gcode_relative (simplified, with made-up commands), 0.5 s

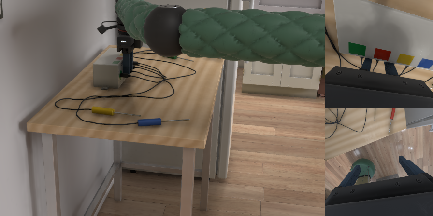R 580 -504 286, 0 0 -100, 0 -100 0, 110. L 880 -234 44, 0 0 -100, 13 -99 0, 32. Camera 306 1262 562, 27 -89 -38, -95 -30 2

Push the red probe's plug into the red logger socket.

T1 G91 G1 X-0.3 Y-0.1 Z0.2
T2 G91 G1 X-18.9 Y-6.2 Z46.8 A0.0 B0.0 C0.0 S72.0
